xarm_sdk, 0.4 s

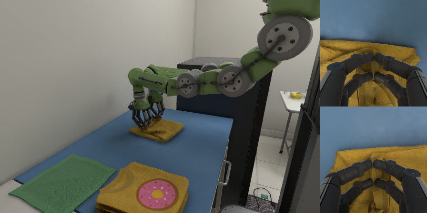R 637 -76 54, -10 1 -100, -99 9 10, 0, tips 19 -9 144, 18 7 143, -18 8 143, -18 -8 143. L 649 57 53, -10 2 -99, 99 -9 -10, 0, tips 18 8 144, 18 -7 143, -18 -8 143, -18 8 144. Base. Camera 182 823 488, 40 -85 -35, -90 -43 -1
right.set_servo_cartesian([636.7, -76.3, 53.8, 174.4, -0.1, -95.3])
right.set_gripper_position(0)
right.move_thumb(18.6, -8.6, 143.6)
right.move_index(18.4, 6.7, 142.6)
right.move_middle(-18.4, 7.9, 142.9)
right.move_ring(-18.4, -7.8, 143.2)
left.set_servo_cartesian([649.0, 56.8, 52.9, -174.2, -0.5, 84.9])
left.set_gripper_position(0)
left.move_thumb(18.2, 8.3, 143.5)
left.move_index(18.4, -6.8, 143.0)
left.move_middle(-18.4, -7.8, 143.3)
left.move_ring(-18.4, 7.9, 143.7)
base.move(0.0, 0.0, 0.0)

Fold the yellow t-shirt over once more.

right.set_servo_cartesian([651.6, -77.6, 53.0, 176.3, 0.2, -95.4])
right.move_thumb(18.6, 14.5, 129.6)
right.move_index(18.4, -25.2, 121.5)
right.move_middle(-18.4, -25.0, 120.9)
right.move_ring(-18.4, 26.1, 120.3)
left.set_servo_cartesian([662.2, 56.0, 55.4, -176.5, 0.1, 84.8])
left.move_thumb(18.2, -14.6, 129.5)
left.move_index(18.4, 25.3, 120.8)
left.move_middle(-18.4, 26.0, 121.0)
left.move_ring(-18.4, -27.0, 119.6)
base.move(0.0, 0.1, 0.0)
